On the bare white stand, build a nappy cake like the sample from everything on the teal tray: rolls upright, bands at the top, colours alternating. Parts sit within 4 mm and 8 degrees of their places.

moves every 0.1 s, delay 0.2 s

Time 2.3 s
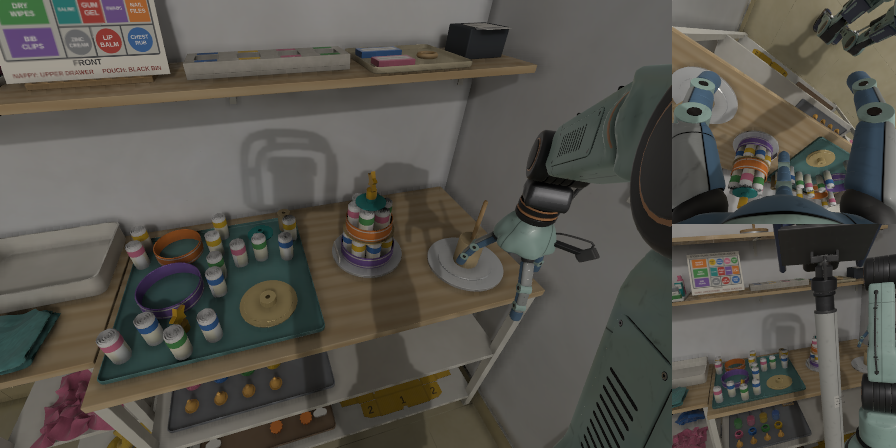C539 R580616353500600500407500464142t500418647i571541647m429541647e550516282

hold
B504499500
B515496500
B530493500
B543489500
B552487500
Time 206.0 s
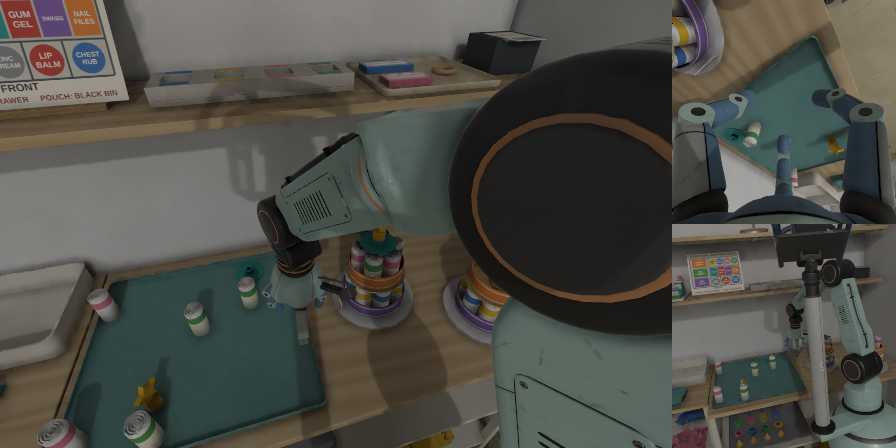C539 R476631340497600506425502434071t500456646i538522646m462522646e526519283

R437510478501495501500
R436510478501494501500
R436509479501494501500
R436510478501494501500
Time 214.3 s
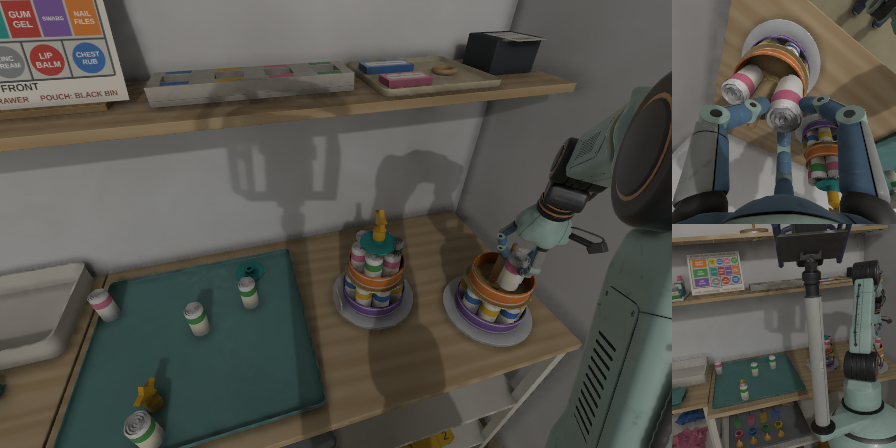C539 R600623373504599515404508472039t500473646i524514646m476514646e560523295

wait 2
R501502501499500500500
R501503502
R501505503
R502507502499500499500
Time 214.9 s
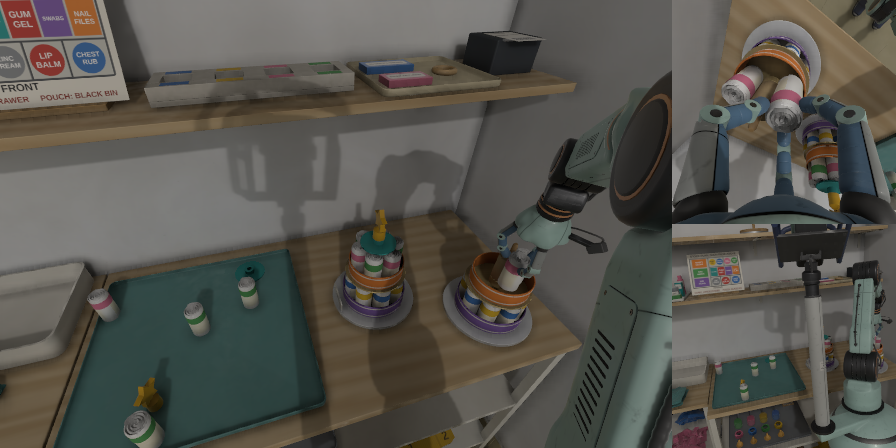C539 R600624373504599514404508472039t500473646i524514646m476514646e560523296

R501508501
R500509500
R500512500
R500514500
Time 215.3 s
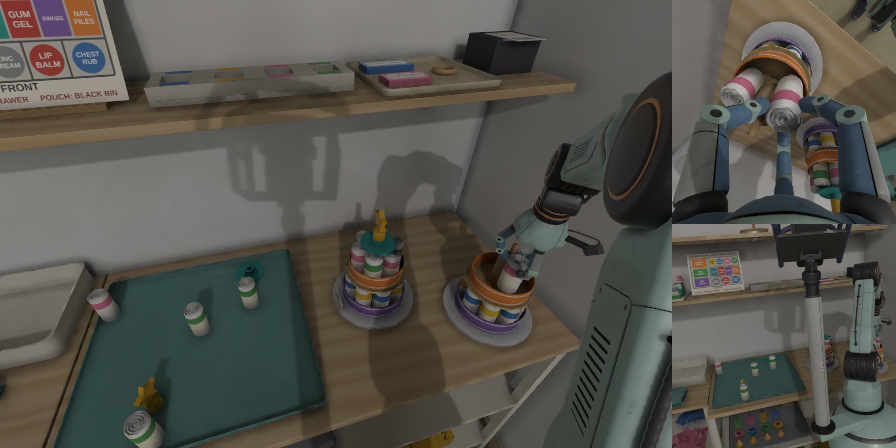C539 R601627373505599513404508472039t500473646i524514646m476514646e561525298

R500514500
R500514500
R500512500
R499508500
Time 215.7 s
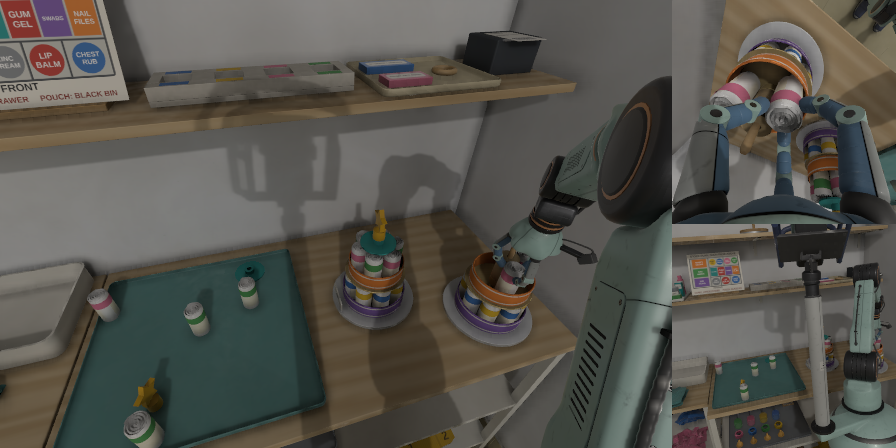C539 R601633374505599513404508472039t500473646i524514646m476514646e562526300

hold
hold
R500501500
hold
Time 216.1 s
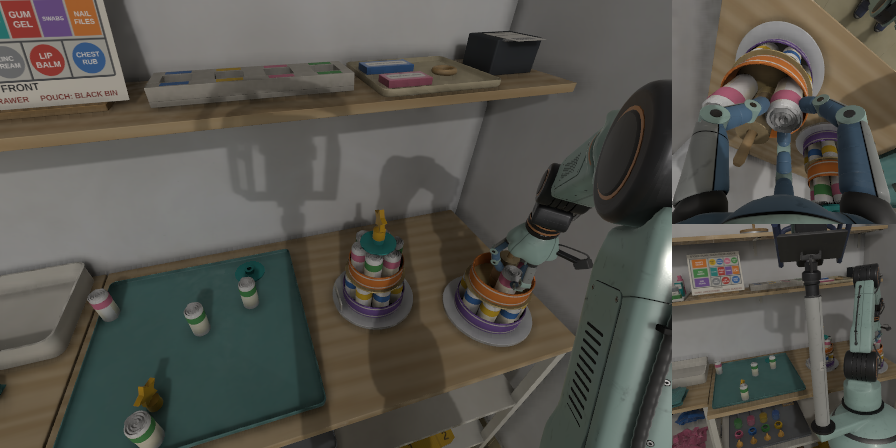C539 R601635374505599513404508472039t500473646i524514646m476514646e562527301

hold
Rt500505498i495497498m505497498
Rt500499500i499500500m501500500
Rt500498500i502501500m498501500
Rt500496500i503502500m497502500
Rt500489500i509505500m491505500
Rt500485500i513507500m488507500
Rt500489500
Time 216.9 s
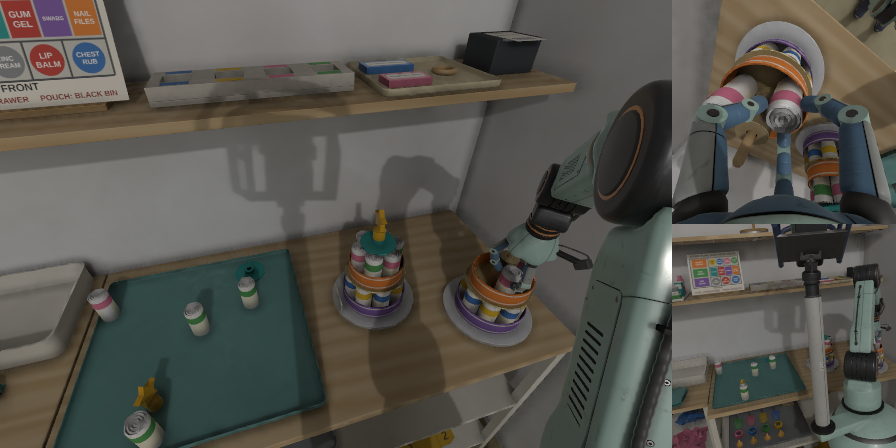C539 R601635373505599513404508472049t500467646i528516646m472516646e562527301

Ri506503500m495503500
hold
hold
R500498500
R500493500
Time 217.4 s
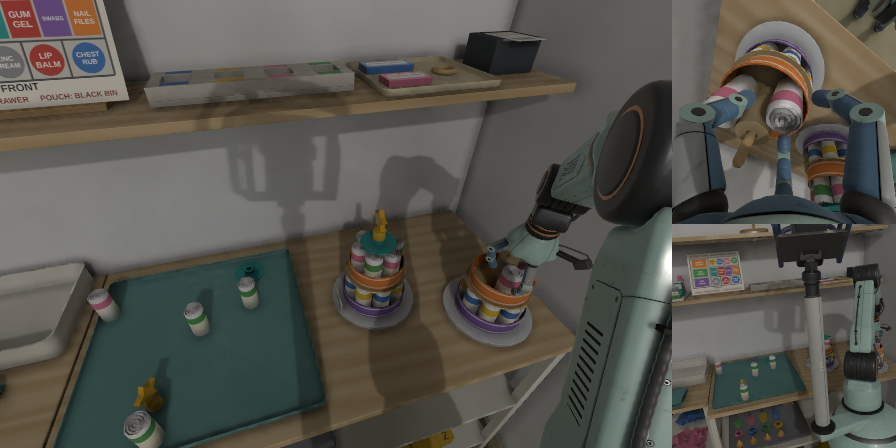C539 R601635373505599513404508472071t500456646i538522646m463521646e562527301

R497488500
R491483500
R481479499500499500500
R469476499501498500500
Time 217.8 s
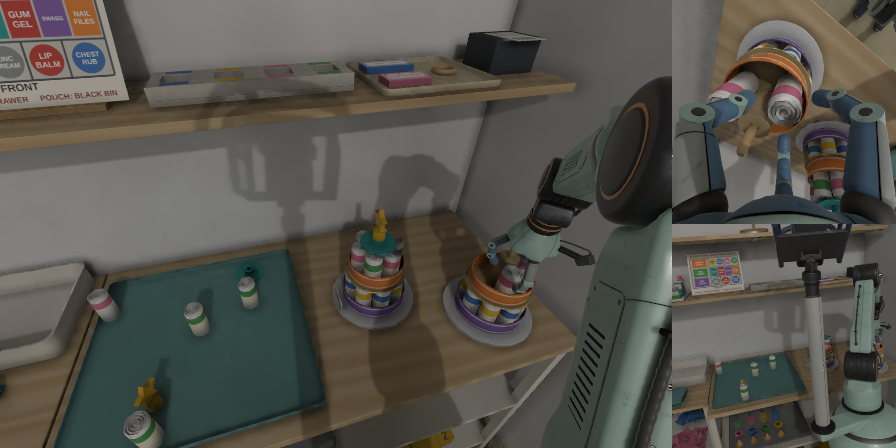C539 R599631374505599514404508472071t500456646i538522646m463521646e561525299

R456478499501498501500
R446483499500497501500
R439488500500496500500
R435493501500496500500
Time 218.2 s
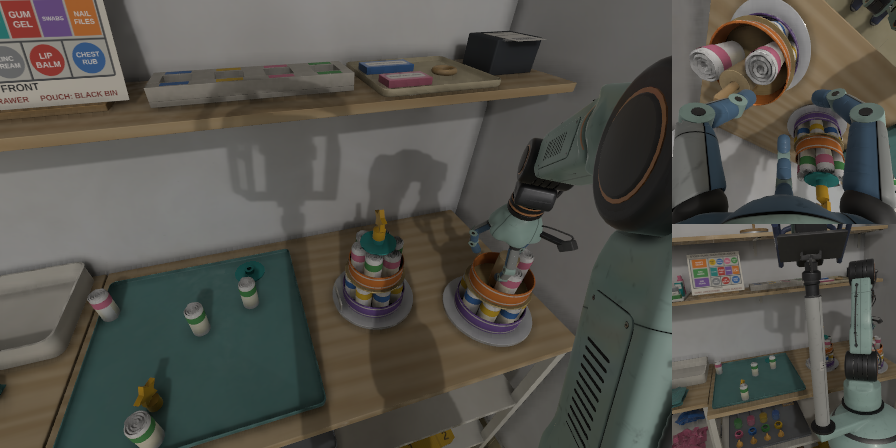C539 R581621373504599515405508469071t500456646i538522646m463521646e552520291

R434497502501495501500
R433501503501495501500
R435505503501495501500
R434507504501494501500
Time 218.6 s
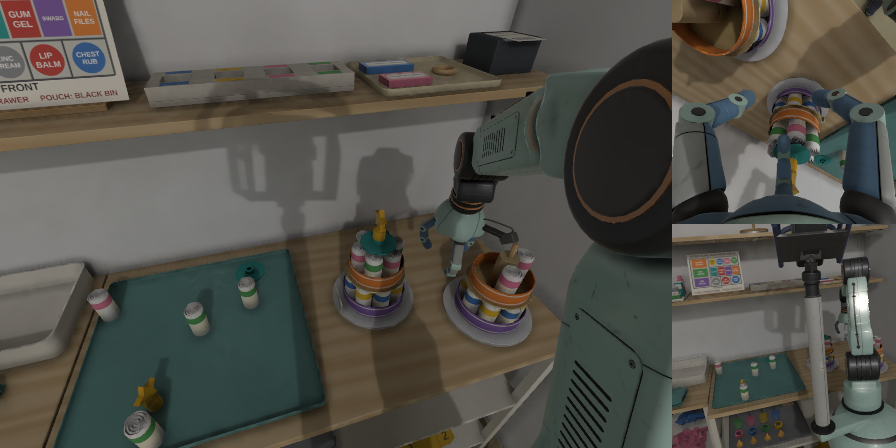C539 R553620374504599516408510463071t500456646i538522646m463521646e544518287

R433508504501494501500
R434509505501495501500
R435509505501495502500
R435510506501494502500
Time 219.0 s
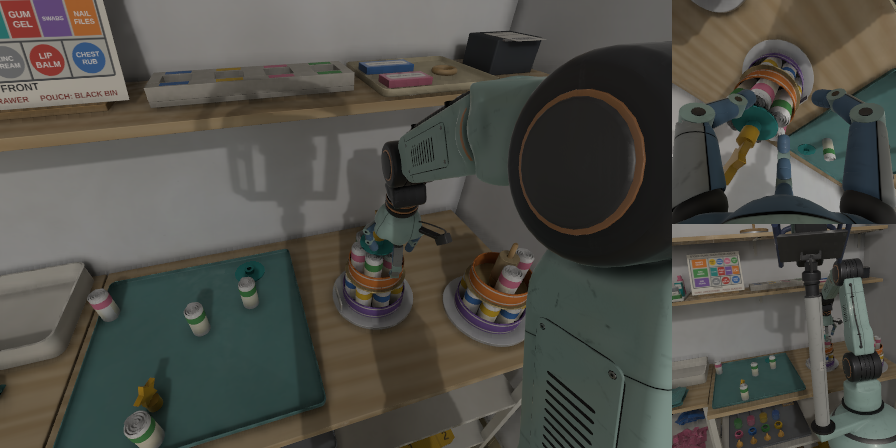C539 R524623376503598518411510456071t500456646i538522646m463521646e537520290

R435511510501494501500
R438514515501495501500
R440517520500496501500
R444520525500497501500
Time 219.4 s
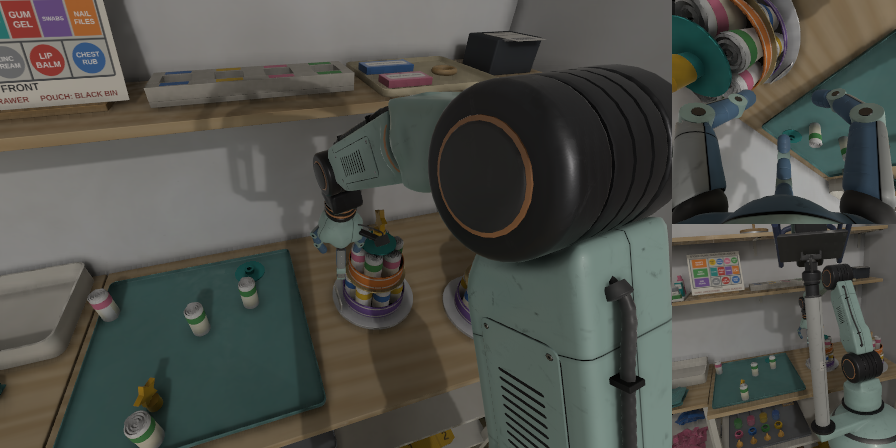C539 R496628380500598519415510449071t500456646i538522646m463521646e527526298

R445522530501497501500
R446524533501497501500
R448524534501497501500
R450524533501497501500
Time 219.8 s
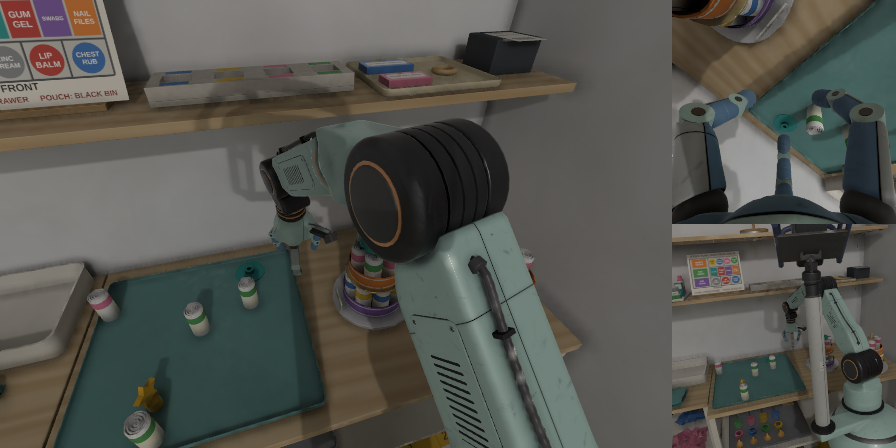C539 R472636393499598519417510445071t500456646i538522646m463521646e513542312

R455521529502497501500
R462518525
R472513520501498501500
R482510513
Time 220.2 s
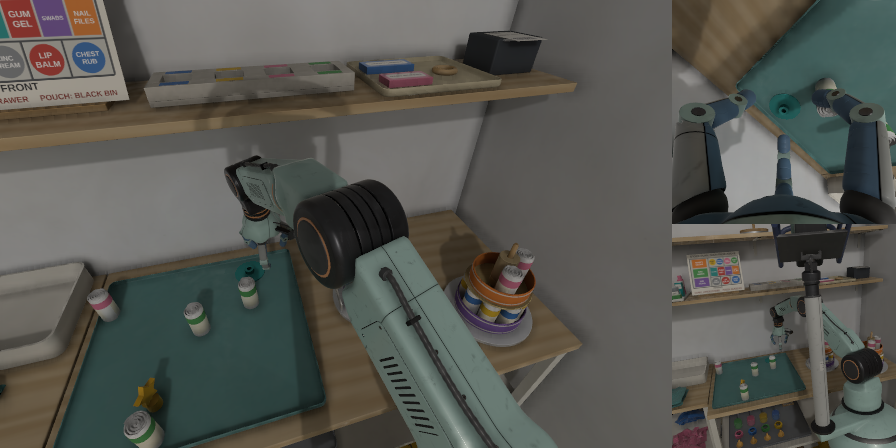C539 R452645405498598520419510442071t500456646i538522646m463521646e501564323

R491505507
hold
R500500501
hold
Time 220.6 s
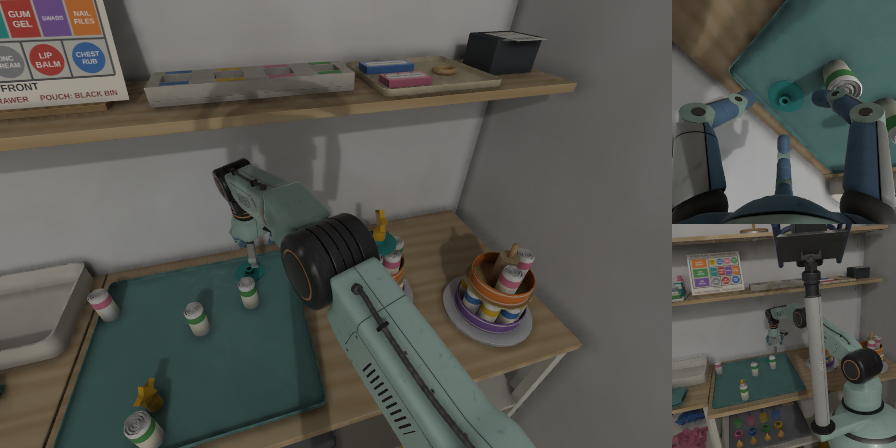C539 R447648408498598520420510441071t500456646i538522646m463521646e497575325

hold
B500501500
B500503500
B501506500
B501510500
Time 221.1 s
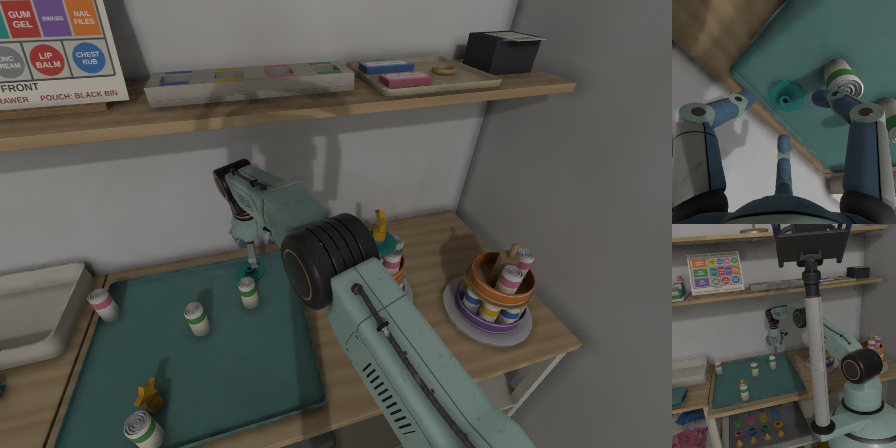C539 R447648409497598520420510441071t500456646i538522646m463521646e497574325

B501513500
B502516500
B502519500
B502521499
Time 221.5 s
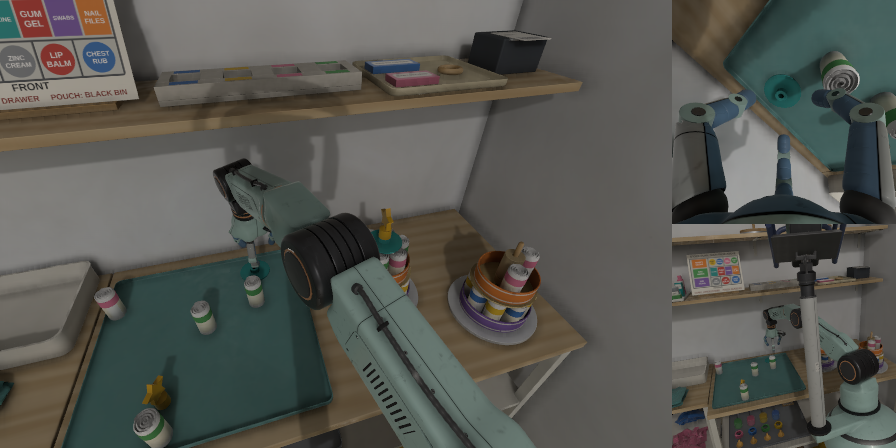C539 R447648409497598520420510441071t500456646i538522646m463521646e497574325

B502524499
B503526500
B503529500
B503531500
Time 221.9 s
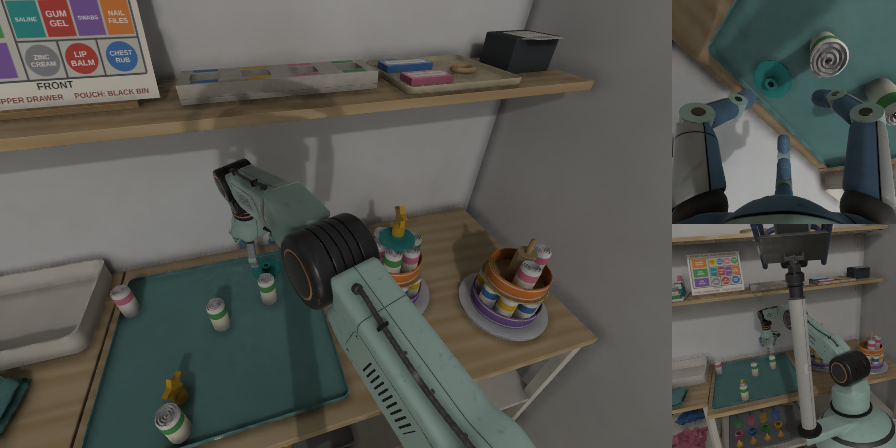C539 R447648409497598520420510441071t500456646i538522646m463521646e497574325

B503533500
B504534500
B504536499
B504538499
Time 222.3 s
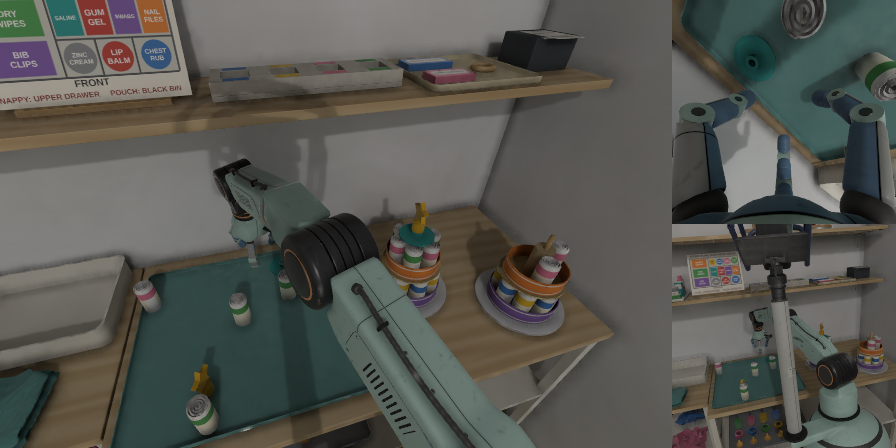C539 R447648409497598520420510441071t500456646i538522646m463521646e497574326

B504538500
B504538500
B504539499
B504540499
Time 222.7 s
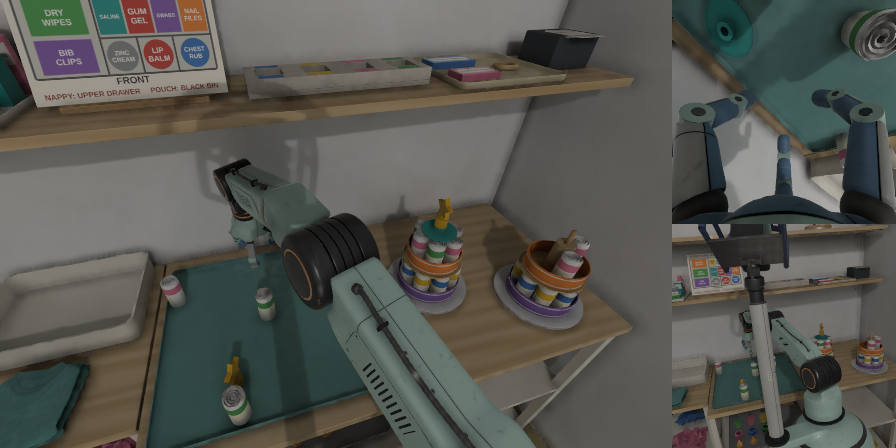C539 R447648409497598520420510441071t500456646i538522646m463521646e497574325

B504539500
B503538500
B503538500
B504537499
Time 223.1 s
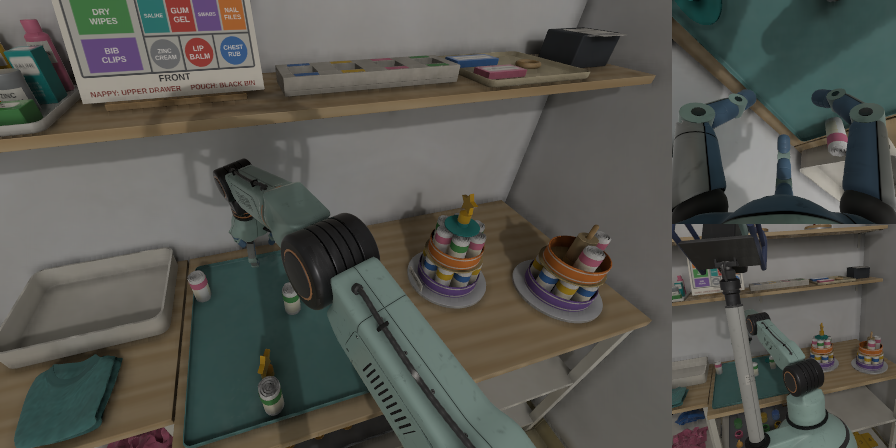C539 R447648409498598520420510441071t500456646i538522646m463521646e498574325

B504536499
B504534500
B503532500
B503531500
